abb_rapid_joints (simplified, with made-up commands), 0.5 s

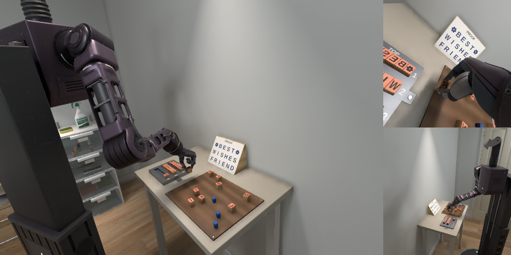R joints -24 26 -7 108 -12 -59 61, 316 -289 61, 0 0 -100, 82 -57 0, 8, tips 13 24 104, 13 54 105, 6 36 54, -8 34 50, -18 33 44. Torso joints 893. Base. Camera -355 -658 491, 85 42 -30, 41 -91 -11
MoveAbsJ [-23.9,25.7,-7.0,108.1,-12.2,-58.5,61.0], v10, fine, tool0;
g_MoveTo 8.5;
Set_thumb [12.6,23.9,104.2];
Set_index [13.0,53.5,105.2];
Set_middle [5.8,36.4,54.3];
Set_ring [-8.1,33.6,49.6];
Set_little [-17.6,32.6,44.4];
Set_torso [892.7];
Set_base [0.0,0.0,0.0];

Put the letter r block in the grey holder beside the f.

MoveAbsJ [-24.4,13.7,-17.6,110.3,-28.0,-62.2,61.8], v300, fine, tool0;
g_MoveTo 0.0;
Set_thumb [13.6,35.8,100.4];
Set_index [14.7,42.0,101.5];
Set_middle [5.8,38.1,52.4];
Set_ring [-8.2,34.6,48.2];
Set_little [-17.9,34.5,42.6];
Set_base [0.1,-0.2,0.0];
